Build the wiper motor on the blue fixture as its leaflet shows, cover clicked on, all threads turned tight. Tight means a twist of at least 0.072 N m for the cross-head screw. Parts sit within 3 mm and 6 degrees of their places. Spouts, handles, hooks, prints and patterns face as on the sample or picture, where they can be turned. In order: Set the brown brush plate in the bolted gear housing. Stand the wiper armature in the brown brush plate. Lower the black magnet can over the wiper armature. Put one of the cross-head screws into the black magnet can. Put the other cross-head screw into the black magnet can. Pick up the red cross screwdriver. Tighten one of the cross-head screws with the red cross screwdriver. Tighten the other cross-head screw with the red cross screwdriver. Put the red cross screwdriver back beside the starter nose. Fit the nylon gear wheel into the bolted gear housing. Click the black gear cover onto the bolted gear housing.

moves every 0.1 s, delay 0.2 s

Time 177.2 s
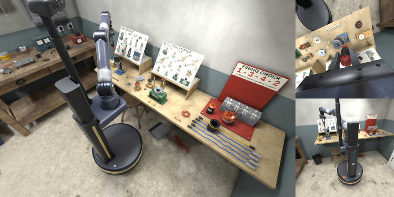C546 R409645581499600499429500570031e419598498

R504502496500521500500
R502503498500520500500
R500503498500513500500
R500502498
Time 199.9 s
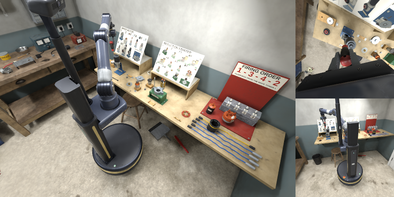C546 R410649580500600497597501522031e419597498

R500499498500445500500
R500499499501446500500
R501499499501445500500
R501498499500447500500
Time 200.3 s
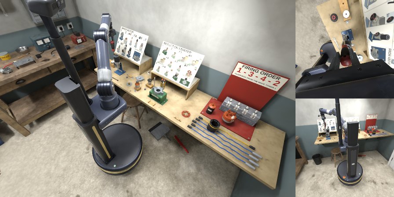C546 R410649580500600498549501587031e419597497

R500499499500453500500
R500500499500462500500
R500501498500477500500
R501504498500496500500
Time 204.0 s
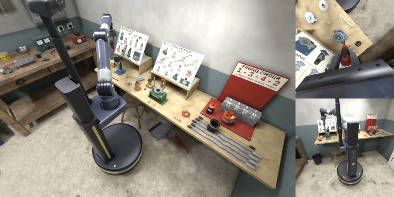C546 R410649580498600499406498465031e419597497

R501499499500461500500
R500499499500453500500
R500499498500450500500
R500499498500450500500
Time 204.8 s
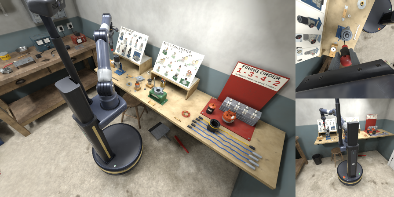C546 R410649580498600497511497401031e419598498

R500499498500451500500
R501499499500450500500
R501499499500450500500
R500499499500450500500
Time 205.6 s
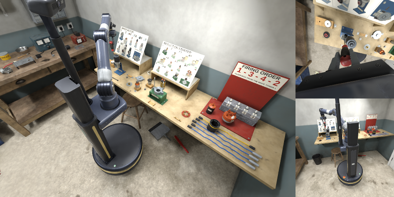C546 R410649580500600497600500503031e419597498

R500501499500479500500
R500504498500496500500
R500503498500515500500
R500501498500532500500
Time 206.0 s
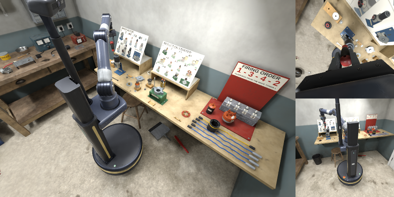C546 R410650580500600497594501535031e419597498

R500501499500543500500
R500501499500548500500
R501501499500549500500
R501501499500550500500
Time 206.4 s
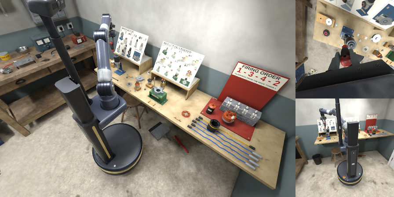C546 R410650580500600497598499479031e419598498

R501501499500550500500
R500501499500551499500
R500501499500550499500
R501501499500550500500
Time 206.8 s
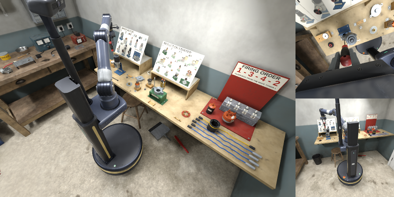C546 R410650580499600497557498418031e419598498

R501501499500550500500
R501501499500549499500
R500501498500544499500
R501501498500536499500
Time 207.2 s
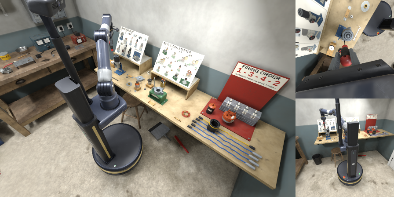C546 R410650580498600497487497401031e420598498

R501501499500522500500
hold
hold
hold
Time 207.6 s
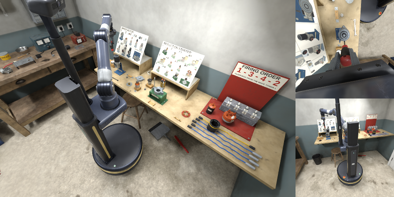C546 R410650580498600497455497411031e420597498

R500500499500498499500
R500499499500494499500
R501497498
R501494498
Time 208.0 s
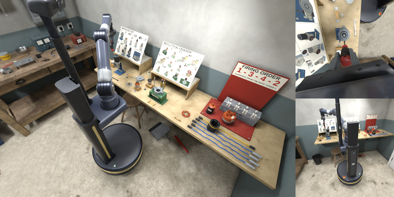C546 R410650580499600497459497409031e419597498

R500490499500500500500
R498485499500499502500
R496477494502496506500
R496469487503493510500
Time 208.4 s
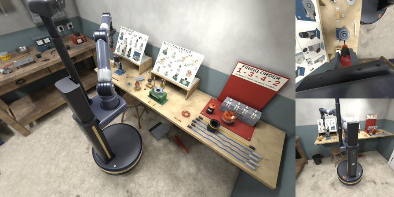C546 R410646580498600497460497408031e419598498

R501467478504489512500
R509472472504486512500
R524480465503485510500
R537490461502484507500
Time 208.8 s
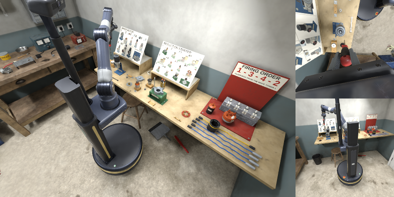C546 R410633572481598501476496403031e424590488

R543500459500484503500
R547507458498484501500
R547511457497485500500
R546513457496486500500
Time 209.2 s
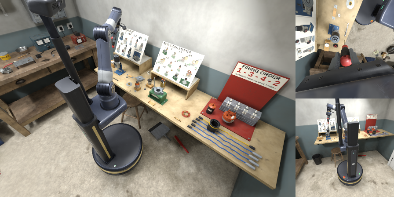C546 R428632555474596496501496400031e430583474

R545515455495486500500
R545516454495486500500
R543515454495485500500
R543514454495485501500
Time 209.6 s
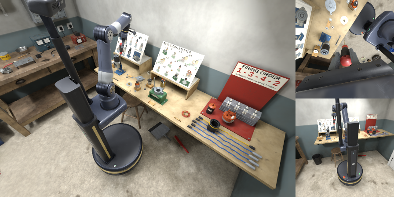C546 R446638538474596487519492402031e433581467

R544514453494486501500
R546514453494486501500
R546512456494486502500
R548511457494486502500
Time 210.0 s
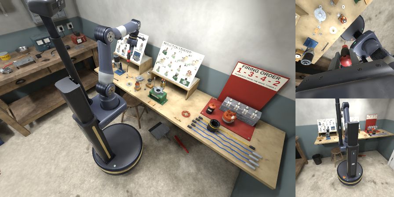C546 R467645516476593474542486411031e438579460

R550510458494486502500
R551509460494486502500
R552508462494487501500
R554508463494487501500
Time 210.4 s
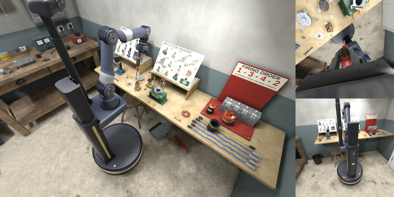C546 R488650499478590463561482422031e445581460

R555507464494487501500
R556507464494488502500
R557508465495488502500
R556510466495488502500
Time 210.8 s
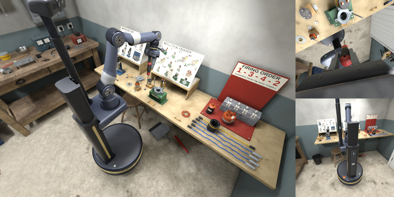C546 R512653483483586453574480436031e456585462

R554514467495488503500
R553519469496488504500
R549528474498488506500
R543537479500489508500
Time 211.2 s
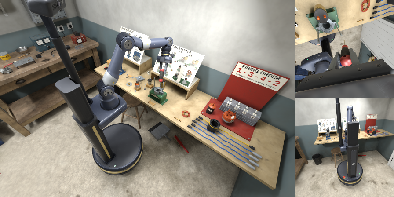C546 R535659469487583446586482452031e470592462

R534547487502490509500
R525553494504492509500
R515549499504495507500
R508542500503497505500
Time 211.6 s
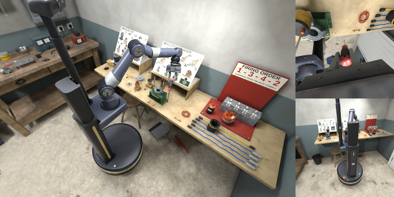C546 R550679463483583447593496464031e486605463

R503534500501498503500
R500529501502499501500
R501524507507500497500
R504520513513500495500
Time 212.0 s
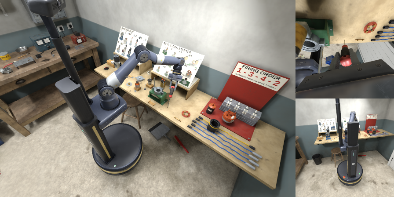C546 R553695464480584449594502467031e493613464

R506520519518500494500
R507524522522500492500
R507524522523500492500
R506524520522500492500
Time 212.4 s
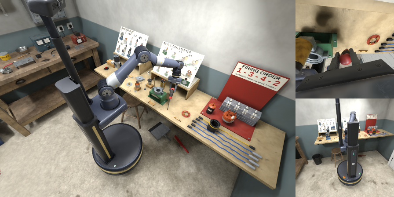C546 R556705471488595471595502468032e492611462

R506525518519500493500
R505526516518500494500
R504526513516500495500
R503526511514500495500
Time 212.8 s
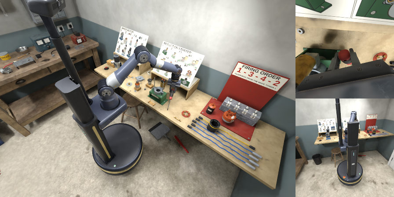C546 R558716480497600499595502468032e493611459

R502527510511500495500
R502527507509500496500
R501522505507500498500
R500514502
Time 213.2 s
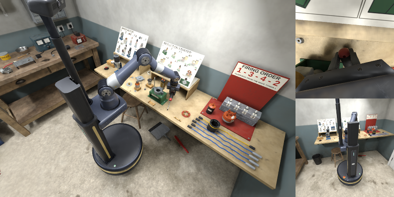C546 R560728484503599515595501468032e496615457

R500507501
hold
hold
R499499500
